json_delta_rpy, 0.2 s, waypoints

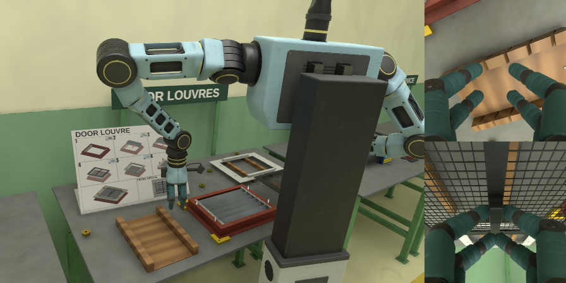R 338 -203 100, 51 18 -84, -34 94 0, 8, tips 19 -11 131, 19 13 131, -19 6 128, -19 -5 128. L 161 331 116, 0 -3 -100, -100 4 0, 28, tips 19 22 131, 19 -22 131, -19 -22 131, -19 22 132. Base. Camera -759 504 685, 90 -27 -35, -26 -96 9

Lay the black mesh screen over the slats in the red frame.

{"right": {"position": {"x": -16.0, "y": 56.1, "z": 0.0}, "rotation": {"roll": 0.1, "pitch": 0.0, "yaw": -0.2}, "grip": 0.00, "thumb": {"thumb_x": 0.0, "thumb_y": 12.1, "thumb_z": -5.3}, "index": {"index_x": 0.0, "index_y": -18.5, "index_z": -8.5}, "middle": {"middle_x": 0.0, "middle_y": -10.0, "middle_z": -5.0}, "ring": {"ring_x": 0.0, "ring_y": 10.0, "ring_z": -5.0}}, "left": {"position": {"x": -1.0, "y": 0.7, "z": -0.4}, "rotation": {"roll": -0.1, "pitch": 0.2, "yaw": 0.4}, "thumb": {"thumb_x": 0.0, "thumb_y": 0.1, "thumb_z": 0.0}, "index": {"index_x": 0.0, "index_y": 0.1, "index_z": -0.1}, "middle": {"middle_x": 0.0, "middle_y": -0.1, "middle_z": -0.1}, "ring": {"ring_x": 0.0, "ring_y": 0.1, "ring_z": -0.1}}, "base": {"forward": 0.4, "left": -0.4, "turn_left": -0.1}}
